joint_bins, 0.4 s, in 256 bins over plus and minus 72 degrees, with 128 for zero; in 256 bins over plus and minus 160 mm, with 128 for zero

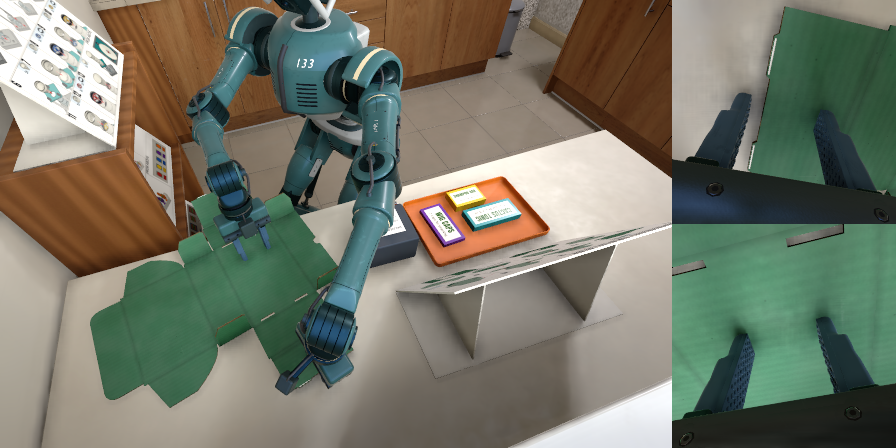R joints 80 -21 -74 47 -109 87 -8, 482 196 16, 5 17 -98, -96 29 0, 50. L joints 92 39 -106 20 -64 88 -37, 582 493 19, 4 -19 -98, -29 -94 17, 50. Torso joints 239. Base. Camera 713 687 717, -46 -43 -78, -65 76 -4

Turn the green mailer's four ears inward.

128 128 128 128 128 128 128 116 131 136 127 148 126 124 138 117 128 128 128 128
